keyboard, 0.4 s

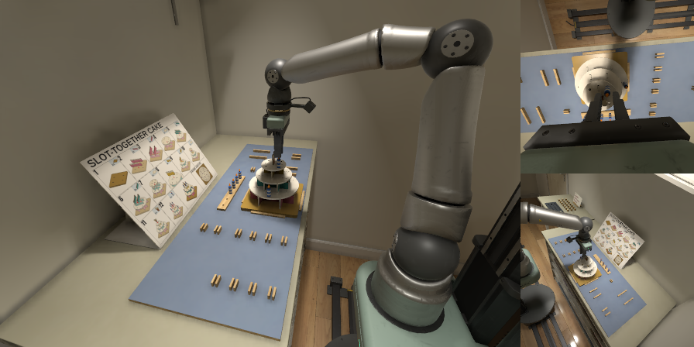R 47 317 677, 0 100 0, -25 0 -97, 20. Base. Camera 518, -2 50 86, 100 3 0

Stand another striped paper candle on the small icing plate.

> a55 f9 w16 z4
